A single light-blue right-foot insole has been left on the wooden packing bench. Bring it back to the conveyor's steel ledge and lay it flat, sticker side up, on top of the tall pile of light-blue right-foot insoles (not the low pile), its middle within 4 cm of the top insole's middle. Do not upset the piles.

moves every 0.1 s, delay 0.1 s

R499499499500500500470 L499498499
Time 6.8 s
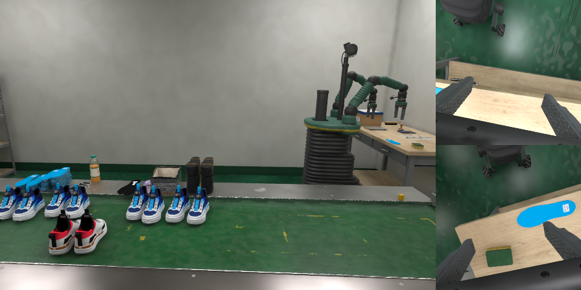C514 R903599895500600500512500599110e827515882 L888612990500600500512500599110e821505975

R500503504500504500500
R503509512500511500500
R507517521500519500500
R509524528500526500500
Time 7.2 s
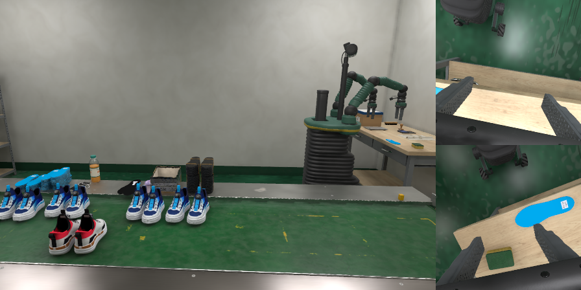C514 R904602898500600500523500597080e828516883 L888612990500600500512500599110e821505975

R510528532500530499500 L499499500
R511528534500530499500
R511529533500530499500e519524515
R510531531500530499500e520525509
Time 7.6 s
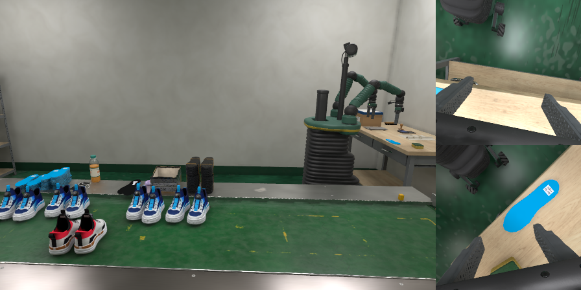C514 R909614913499600499561501579080e835524892 L889612990500600500512500599110e821505975

R510532528501531499500e520526507
R509534527501531499500e519528509
R508536524501530499500e518530508
R507538522501530499500e517532507
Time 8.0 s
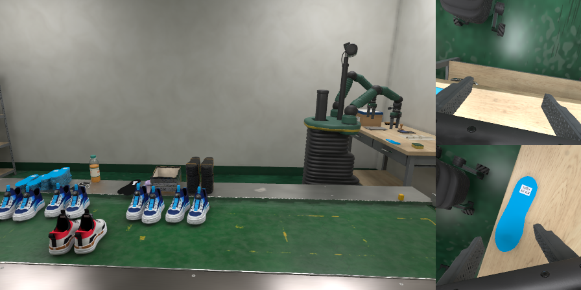C514 R913629925499600500590501544080e843535896 L889612990500600500512500599110e821505975

R506540518500531499500e516533506
R505541514500531499500e514533506
R503539509501524499500e512529503
R501535505501515499500e509525500
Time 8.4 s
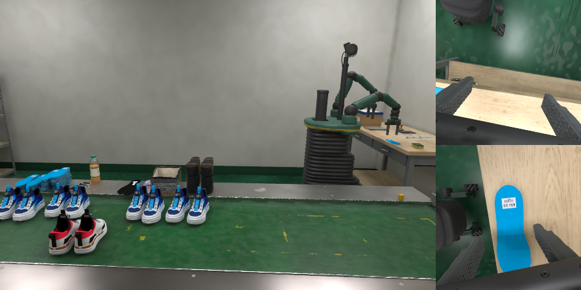C514 R916647933499600499600501501080e850549899 L889612990500600500512500599110e821505975

R500527502501508499500e507519499
R499518500e505513500
R499509499500500499500e502507500
hold
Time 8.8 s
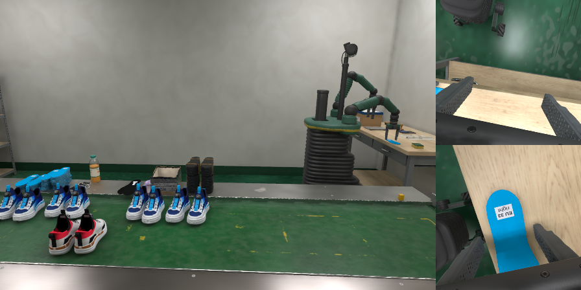C514 R916658934499600500600501491080e853557900 L889612990500600500512500599110e821505975

R499499499
hold
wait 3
R498497498
hold
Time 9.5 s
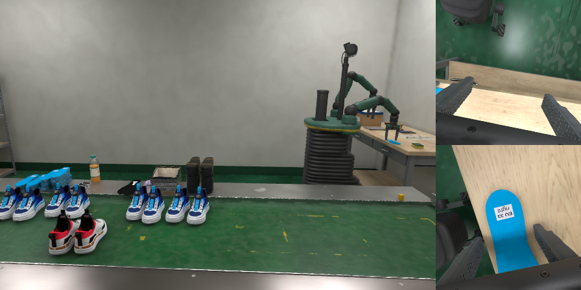C514 R916658934500600500600500491080e853558900 L889612990500600500512500599110e821505975

R498497498
hold
hold
R498499499500500500488
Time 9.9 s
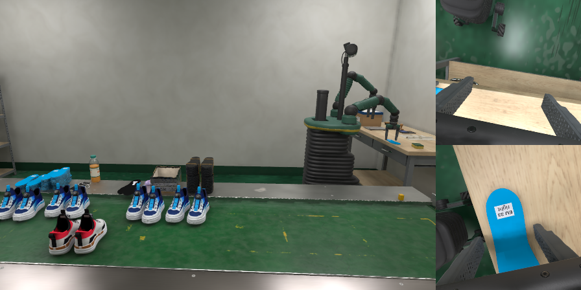C514 R916658933500600500600500491080e853557899 L888612990500600500512500599110e821505975

R499501499
R501502498
R501503498
R500503498
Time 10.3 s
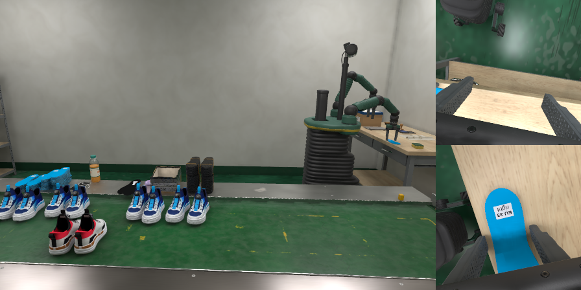C514 R916659933500600500600500491068e853558899 L888612990500600500512500599110e821505975

R499503499
R499503499
R499503499
R499498499
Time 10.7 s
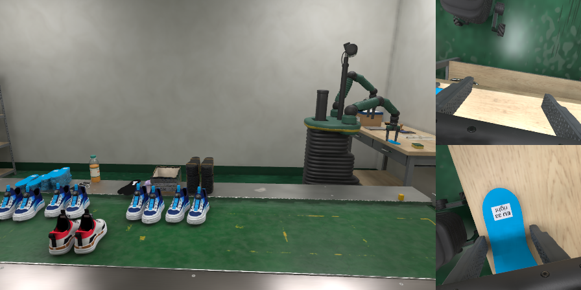C514 R917660933500600500600500491068e853559899 L888612990500600500512500599110e821505975

hold
hold
hold
hold
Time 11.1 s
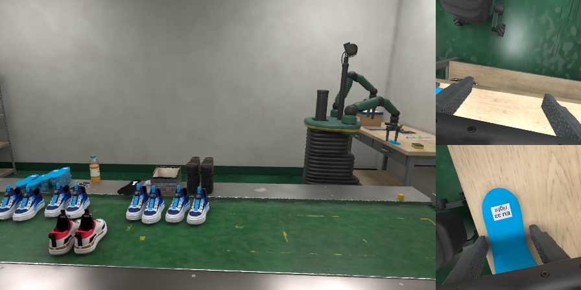C514 R917660933500600500600500491068e853559899 L889612990500600500512500599110e821505975

hold
R498499499500500500496
hold
R498499499501500500496
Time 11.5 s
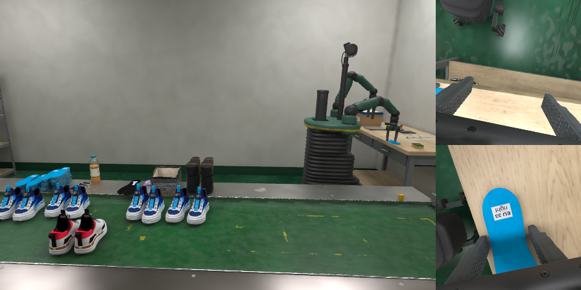C514 R917660933500600500600500491064e853559900 L888612990500600500512500599110e821505975

hold
R499498499500500500496
hold
R499498499500500500496
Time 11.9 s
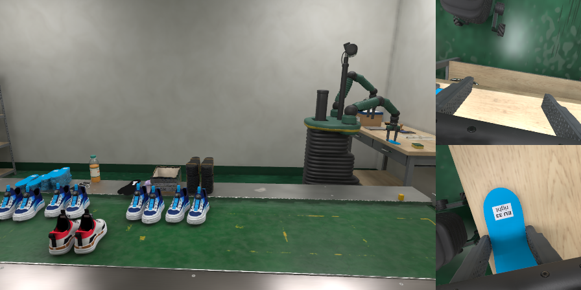C514 R917660933500600500600500491056e853559899 L888612990500600500512500599110e821505975

hold
hold
R498494499
R499488499
R499479499
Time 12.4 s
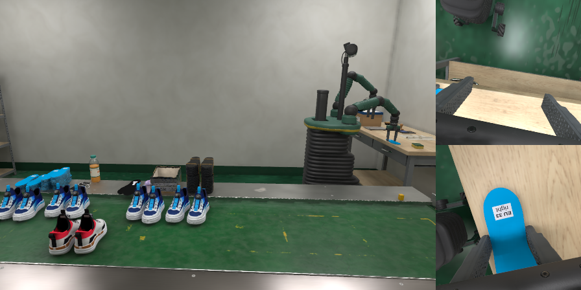C514 R917660933500600500600500491055e853558899 L889612990500600500512500599110e821505975

R499470499500499500500
R498460495500494500500
R498451490500488500500
R499448483500483500500
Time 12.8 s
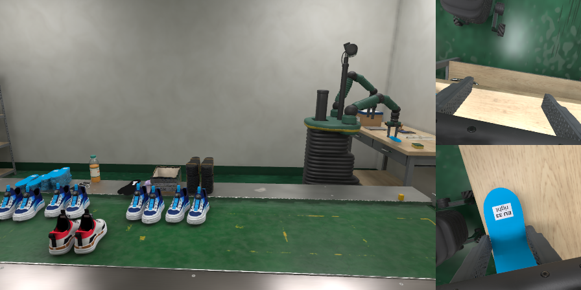C514 R917648932500600500600500495055e851551898 L889612990500600500512500599110e821505975

R499450476500479501500
R499455468500478501500
R498460462500478501500
R498466456500478500500
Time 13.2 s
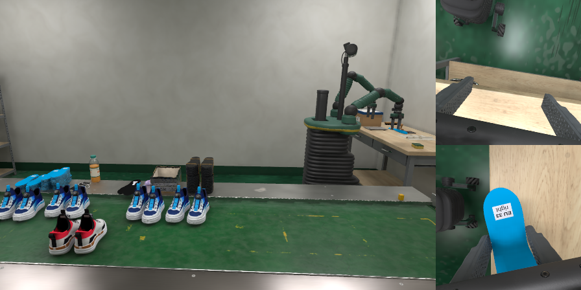C514 R917628923500600501597500523056e848539890 L888612990500600500512500599110e821505975

R499472453500477500500
R499476450499478500500
R499478450499478501500
R499478449500478501500e495493471
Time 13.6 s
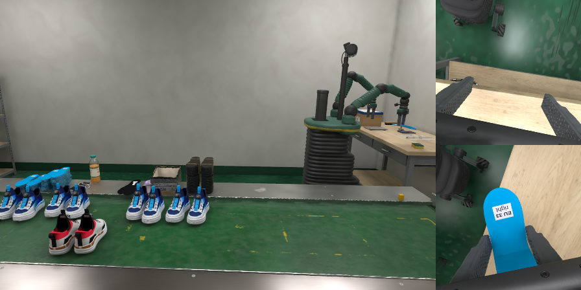C514 R917615904500600501584499554056e844530879 L888612990500600500512500599110e821505975

R499479449500478500500e495494471
R499482455500481500500
R498485465500484500500
R498490479500490500500
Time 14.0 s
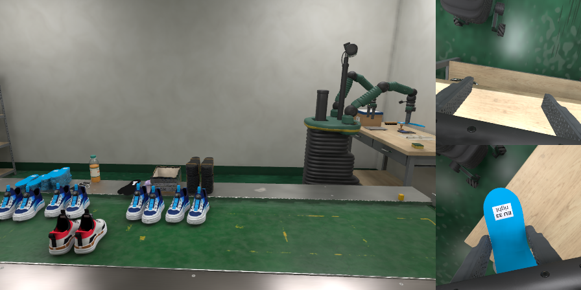C514 R917607883500600501564499577056e841527867 L888612990500600500512500599110e821505975

hold
hold
hold
R499499500
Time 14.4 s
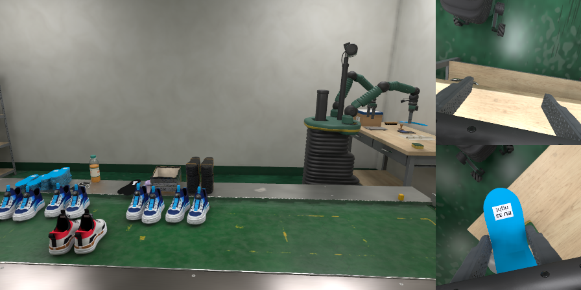C514 R917605878500600501557499582056e840526865 L888612990500600500512500599110e821505975

hold
hold
R499499500
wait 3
B499501498
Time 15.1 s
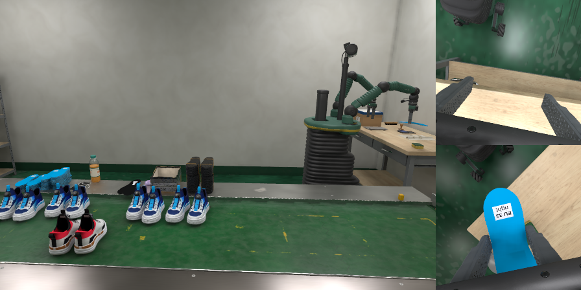C514 R917605878500600501557499582056e841526865 L889612990500600500512500599110e821505975

B495506491
B488513479
B480521466
B474529455
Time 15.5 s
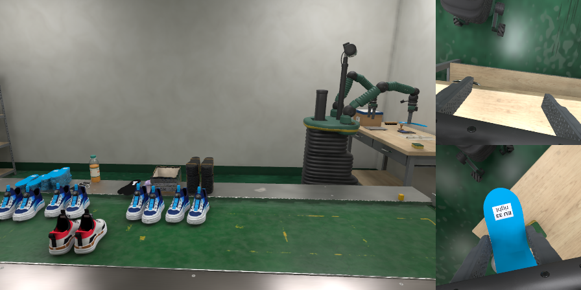C514 R913606875499600501560499580056e837526866 L889612988500600501516499599110e821505977

B469535445
B465540436
R500499504499500500500 B462544430
B461547427
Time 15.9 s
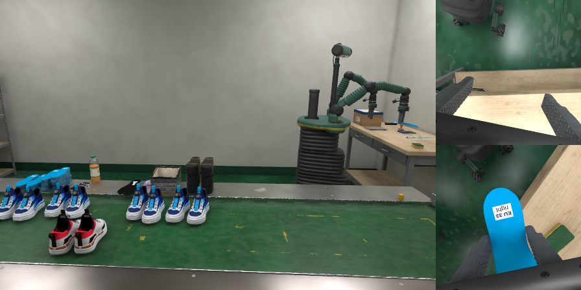C514 R890605870500600501574499568056e815526873 L886612985500600500533500594110e818505985

B460547425
B460547425
B461545428
B463542433
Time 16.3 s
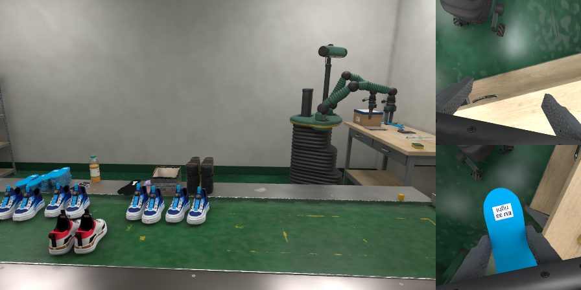C514 R861605869500600500587499549056e789526888 L884612982500600500554500584110e817505997

R500499500 B467538440
B472532449
B477525459
B484518471
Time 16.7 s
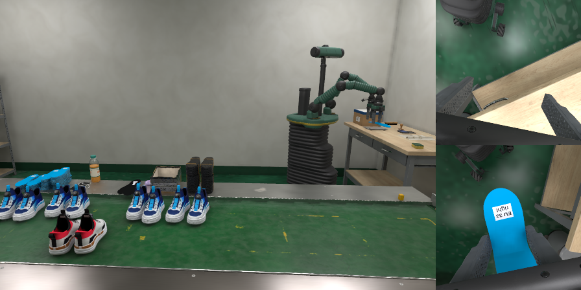C514 R839605873500600500594500533056e770526905 L881612980500600500568500573110e818505999

B491510483
hold
B498498500
B496496501
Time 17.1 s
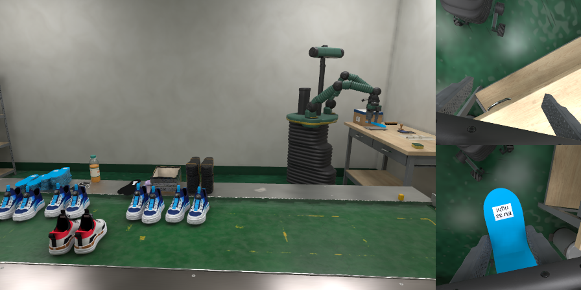C514 R834605874500600500596500529056e765526910 L881612979500600500571500570110e819505999

B492494501
B489493500
B487491500
B484489500
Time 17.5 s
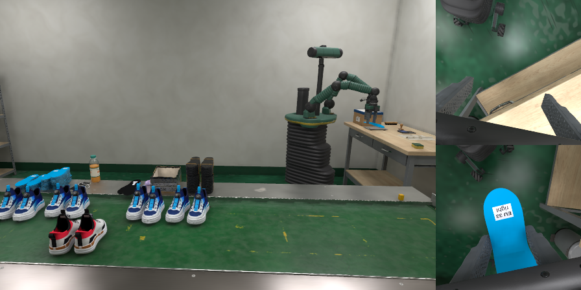C514 R829605874500600500596500529056e761526911 L876612979500600500571500570110e815505999

B481486500
B479484500
B477482500
B474481500
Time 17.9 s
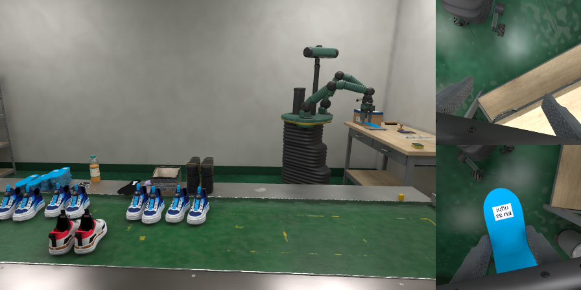C514 R819605876500600500596500529056e751526913 L866612981500600500571500571110e805505999

B471479500
B469477500
B467475500
B464473500
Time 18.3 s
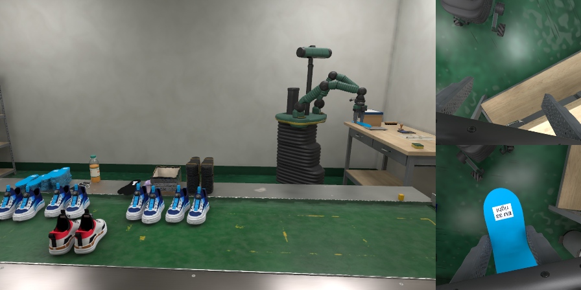C514 R803605878500600500596500529056e736526915 L850612984500600500571500570110e790505999

B462472500
B460471500
B458469500
B456467500
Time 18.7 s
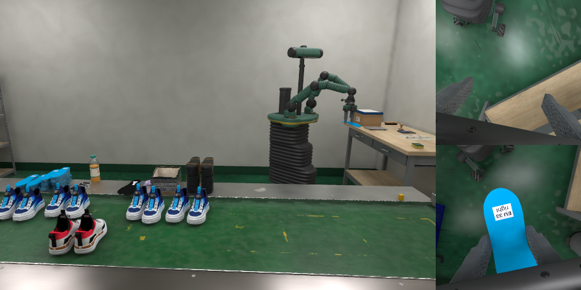C514 R781605881500600500596500529056e716526918 L828612987500600500571500570110e769505999

B454466500
B452465500
B450463500
B449462500
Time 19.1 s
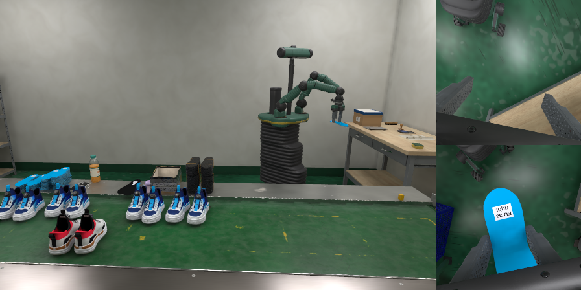C514 R756605885500600500596500529056e691526922 L803612991500600500571500570110e744505999

B448461500
B446460500
B445459500
B444459500
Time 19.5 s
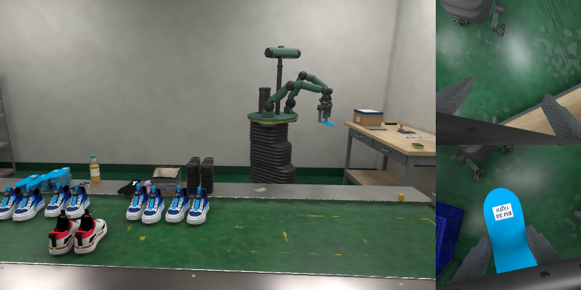C514 R727605890500600500596500529056e662526926 L774612995500600500571500570110e716505999

B443458500
B442457500
B441457500
B441457500
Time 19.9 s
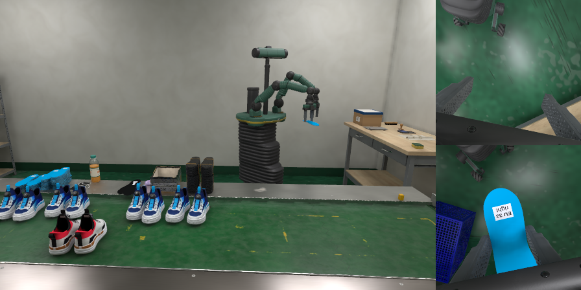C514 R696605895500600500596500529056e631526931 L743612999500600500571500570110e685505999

B441456500
B440455500
B439455500
B439455500
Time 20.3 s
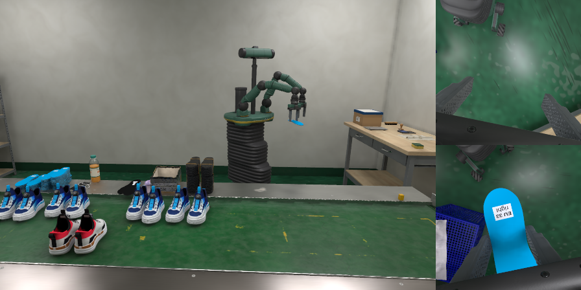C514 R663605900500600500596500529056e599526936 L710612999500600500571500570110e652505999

B440455500
B440455500
B440456500
B440456500
